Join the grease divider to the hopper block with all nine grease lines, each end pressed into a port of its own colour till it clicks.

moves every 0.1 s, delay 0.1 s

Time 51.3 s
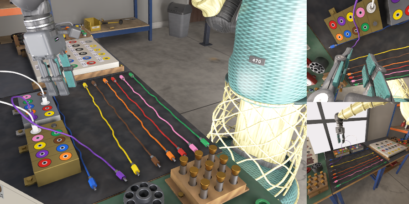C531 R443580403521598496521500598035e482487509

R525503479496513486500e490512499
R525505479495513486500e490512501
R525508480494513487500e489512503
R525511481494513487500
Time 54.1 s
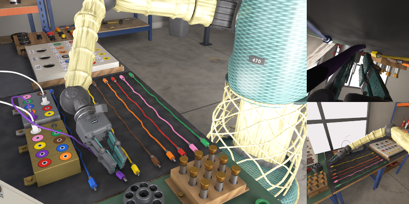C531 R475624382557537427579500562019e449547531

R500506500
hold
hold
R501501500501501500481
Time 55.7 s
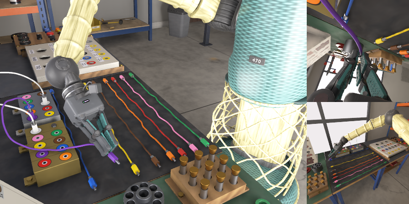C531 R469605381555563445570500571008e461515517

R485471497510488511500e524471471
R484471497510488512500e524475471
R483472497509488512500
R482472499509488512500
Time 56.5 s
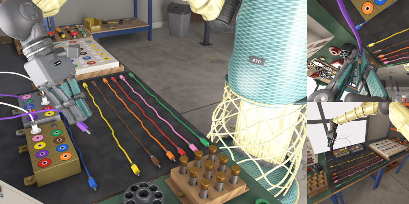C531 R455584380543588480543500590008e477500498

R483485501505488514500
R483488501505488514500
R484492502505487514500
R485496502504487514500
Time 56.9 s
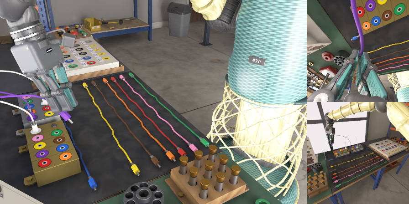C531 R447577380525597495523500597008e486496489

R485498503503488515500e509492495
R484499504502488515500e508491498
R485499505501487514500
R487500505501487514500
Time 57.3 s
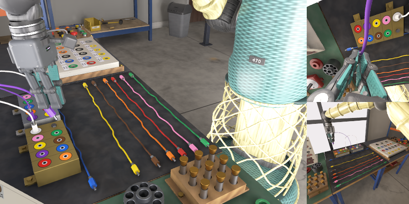C531 R440577382504600500505500600008e489493487

R489499505500488515500
R490500506499488515500
R492500506499487514500
R493501506498487514500
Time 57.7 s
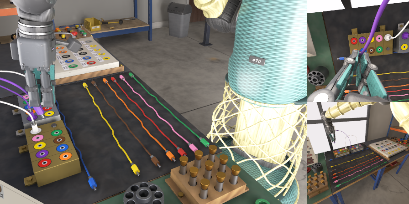C531 R435577384483599498486499599008e494486490

R493504505497487513500
R494509506497486511500
R495520507497485509500e497495513
R496530506498485507500e492502510
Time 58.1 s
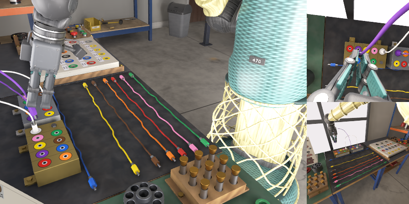C531 R432582387468594489466500594008e496481495

R497538504499488504500e489508503
R499541502499492501500e489512496
R500537501e492512493
R500530501500499500500e495511492
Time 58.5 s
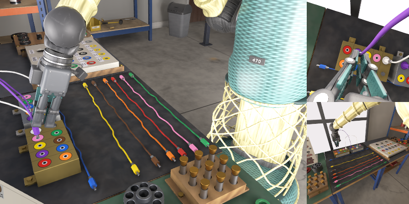C531 R432597388467593483454500589008e492484495

R500518500e497508494
R501512500
R501506500
hold
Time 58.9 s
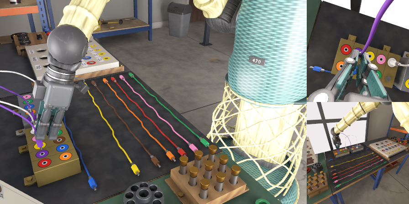C531 R432605388467593483454499589008e491488492

hold
hold
hold
hold
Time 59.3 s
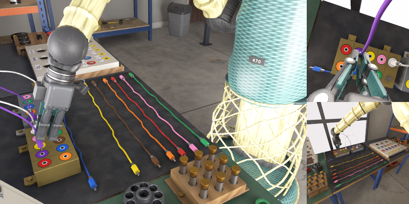C531 R432605388467593483454499589008e491488492

R500499500
hold
hold
hold
R499503500499499500500
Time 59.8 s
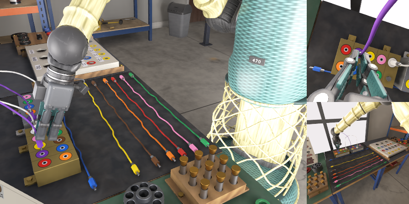C531 R431605388467593483454499589008e491488492

R499506501499499499500
R499508501
R500506500
R501506500
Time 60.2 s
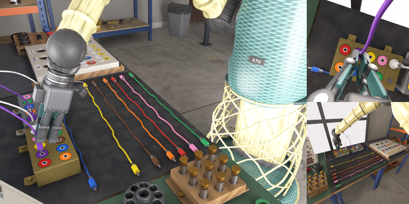C531 R431607389468593482453501588008e489489493

R501506500
hold
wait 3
R500501500
R500504500
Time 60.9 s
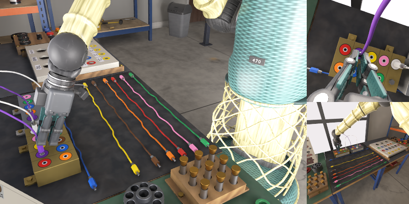C531 R431609388468593482453501588008e489490492

R500507500
R500509500
R500509500
R500509500
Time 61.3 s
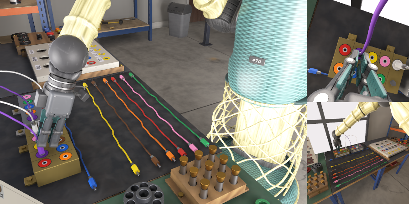C531 R431611388467593482453501588008e490490491

R500510500
R500508500
R500508500
R500509500
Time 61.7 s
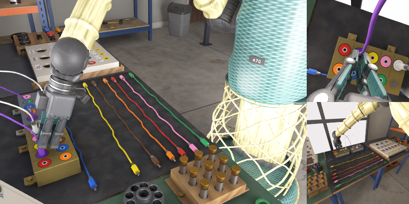C531 R431612388467592481453501588008e490490490

R500510500
R500511500
R500512500
R500513500
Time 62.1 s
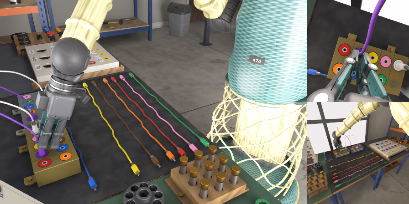C531 R431612389466592481453501588008e490490490

R500514500
hold
hold
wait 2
R500507500
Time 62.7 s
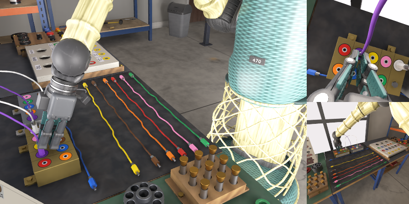C531 R431612389466592481453501588008e491490489

R500502500
R500499500501500498500e493503506
R500498500
hold
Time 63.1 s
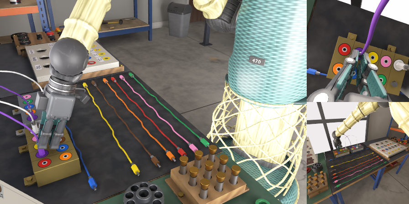C531 R431612389468593482453501588008e489491491

hold
R500498499500500500527
hold
hold
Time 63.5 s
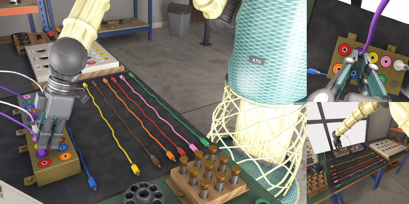C531 R431612388468593482453501588018e488491491

hold
R502495501
R505486503
R508475504
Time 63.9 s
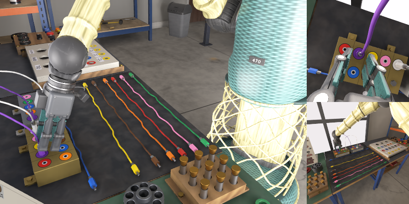C531 R431610389468593482453501588035e489490491

R510465505500499500500
R510456508500497500500e506478525
R509452513500493500500e501479535
R506456518501489498500e492486542
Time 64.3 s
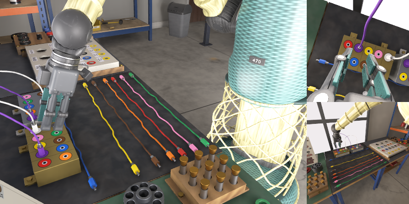C531 R436591393468593480448501586035e492480503

R500466524503485496500e481497545
R495479527505483494500e474507544
R492490530507484493500e472515538
R492496531509485492500
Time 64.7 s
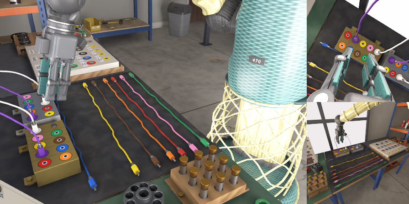C531 R435580404480596480430500572035e483481521

R492499532510485491500
R492500534510486491500
R492500537511486492500
R493500539512486493500
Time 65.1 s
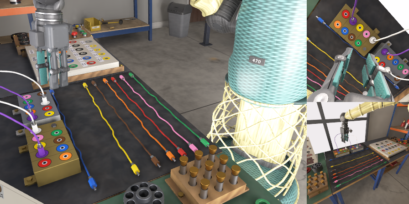C531 R431580419495600492417501555035e476487531

R494501541513486493500e490509515
R494501542513487494500e491508514
R494501542513487494500
R495502541513487495500
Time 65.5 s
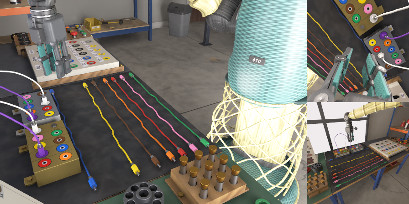C531 R429580436504599509407500538035e472490538

R496502541514486496500
R497502542514486497500
R497502541514487497500e499501509
R498504541514487497500
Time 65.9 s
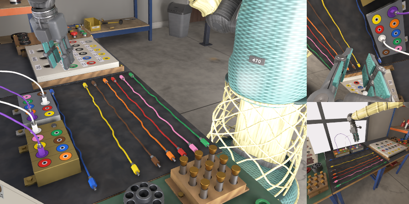C531 R427580454505596529402500518035e472489542

R498508542515487498500
R499510542515486499500
R500512541514486500500
R501515539514487501500e501498508
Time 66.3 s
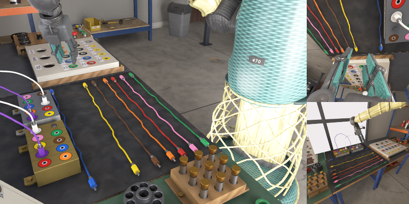C531 R427584472499588548400500498035e473488546

R501517538514487501500e500499505
R502520535514486502500e501499501
R503523531514486503500e501499496
R504526528514487503500e501500490
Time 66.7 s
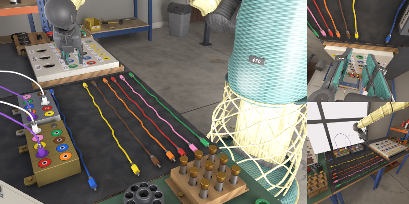C531 R427591485488578561402500481035e473488548

R504529525514487504500e500501485
R505531522515488505500e498504479
R505532519515489506500
R504532515515491506500
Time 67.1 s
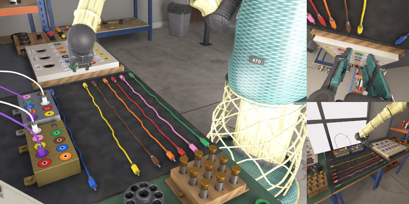C531 R429606497469560573408500461035e473489539

R504529510514494506500e497513459
R503525505512497506500e496516461
R502521501510498505500e497516464
R501515499507499504500e498514471
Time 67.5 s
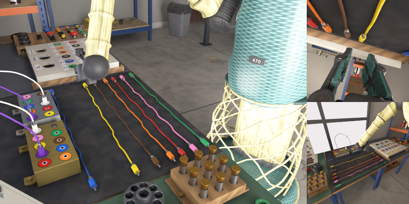C531 R430617500459543581411500455035e471495522

R502510498505500502500e498511481
R501506499503500501500
hold
hold
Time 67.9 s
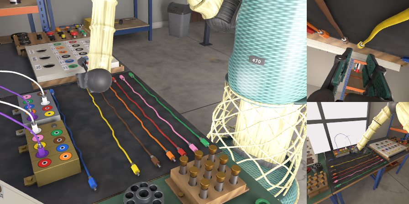C531 R430621499458537583411500455035e471498516

hold
R501499500
R501499500500502500484
R501499501500505501500
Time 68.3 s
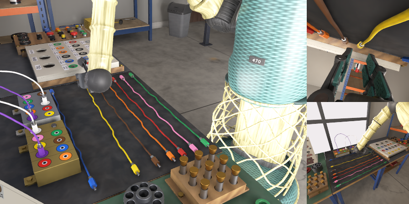C531 R430620499459538583410500456034e471498516

R500502501500506501500
R500506500500505500500
R501508500500503500500
R501510500
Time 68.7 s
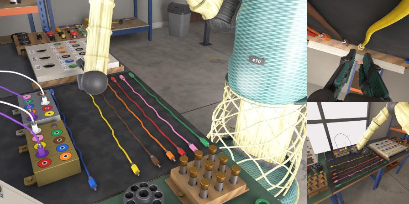C531 R430622500465537586407500462019e470501515

R500509500
R500507500e496506500
R501504500
hold
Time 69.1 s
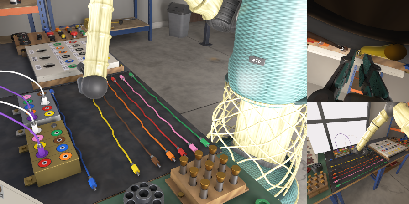C531 R430625500465537586407500463019e469503514

hold
R500501500500500500481
hold
hold
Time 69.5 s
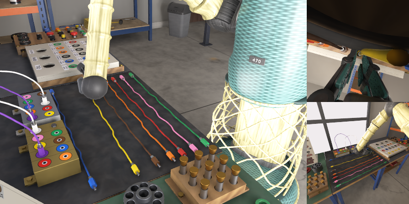C531 R430626500465537586407500462009e468503514

hold
R500496500498500499500
R500488500496500498500
R499478498493502498500
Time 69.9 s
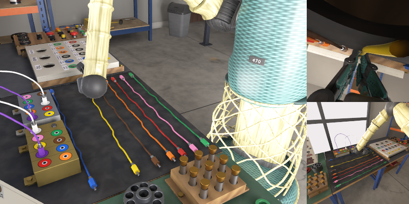C531 R430624500466540585407500462008e469501516

R498470494490504497500e504480534
R495466490488506495500e503482540
R493466488486508495500e502485540
R493467486485510496500e502488535
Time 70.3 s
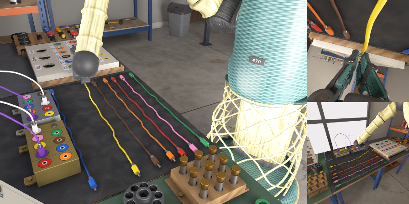C531 R428610496476556579404500471008e471493532

R493469484485511496500e501492530
R492471483486512497500e500496524
R492472481487512498500e500498519
R492472479487512499500e500499515
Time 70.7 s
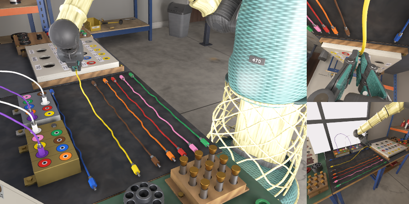C531 R425597488491573568401500488008e471491543

R493472477486513499500
R493473476486513499500
R493474475486512500500
R494477475486512501500
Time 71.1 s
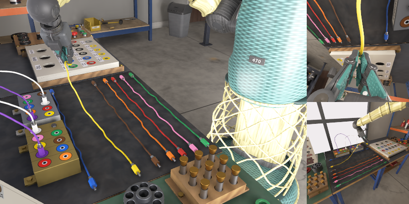C531 R421586478504585552400500507008e471490547

R495480475486513502500e499502510
R495484476486513503500
R495487476486513503500
R496490476486513504500
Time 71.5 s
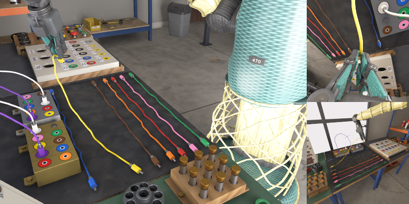C531 R419579469508594534403500523008e471491550

R497493475486513505500
R498496475486512505500
R499498476487512506500e499501510
R500499476487513507500
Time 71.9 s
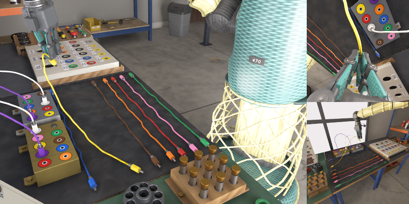C531 R418576457505599511410500544008e471491553

R500500476487513507500
R501500478487513508500
R502500480488513508500
R503500482488512509500
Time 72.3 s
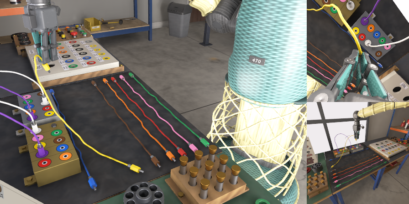C531 R418576447495600493420500561008e473488556

R504501484489512509500
R505503485490513510500e511487501
R505506486491515509500
R505514487493515508500
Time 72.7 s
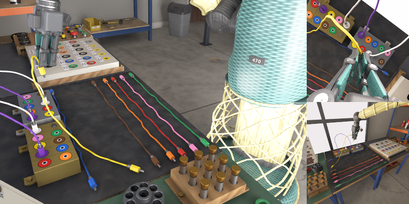C531 R419578441478596481434500575008e477483555

R504524489495516507500
R504534491496514505500e511488468
R502540495498510503500e504497469
R501540499500506501500e499503474
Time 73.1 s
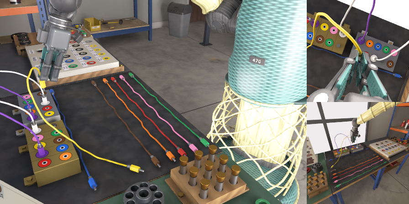C531 R420592437467593482451500587008e482478543

R501534500500503500500e496506481
R501525500e496506488
R501516500e497505492
R501508500
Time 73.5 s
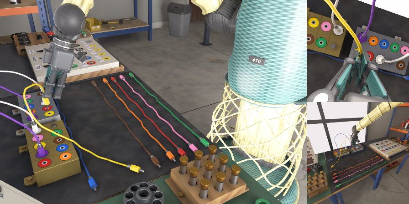C531 R420604437467593482453500588008e480480536

R500503500
R500500500
hold
hold
R500503500499500499500
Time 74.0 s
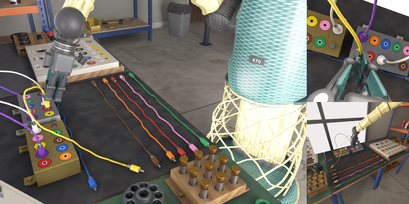C531 R420604437467593482453500588008e480481536

R500506500499500498500
R500507501
R501506500
R502506499
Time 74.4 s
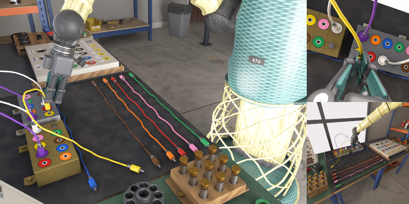C531 R420607437469593482453502588008e479482536

R501506500
hold
hold
hold
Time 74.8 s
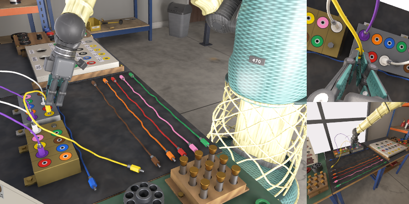C531 R420609437468593481453502588008e479482535

R500504500
R500507500
R500509500
R500509500
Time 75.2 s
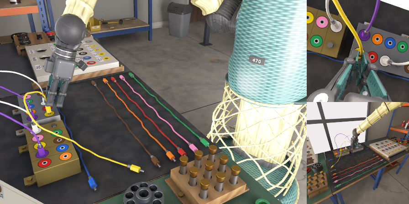C531 R420610437468593481453502588008e479482534

R500510500e495506499
R500510500
R500511500
R500511500
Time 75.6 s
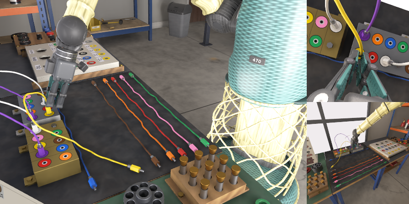C531 R420611437467592481453502588008e479483534

R500512500
R500510500
hold
R500512500501500498500
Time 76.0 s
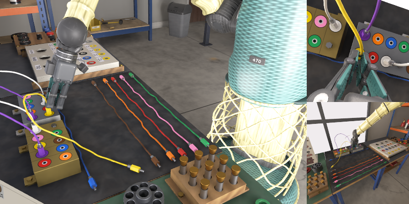C531 R420611437467592481453502588008e479483533

R500513500
hold
R500513500
hold
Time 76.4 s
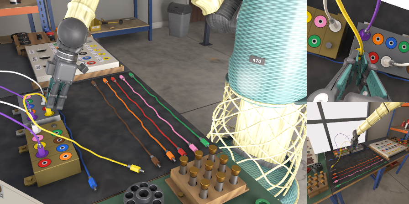C531 R420612437466592480454502589008e479482532

hold
R500507500
R500501500
R500499499
R501497499
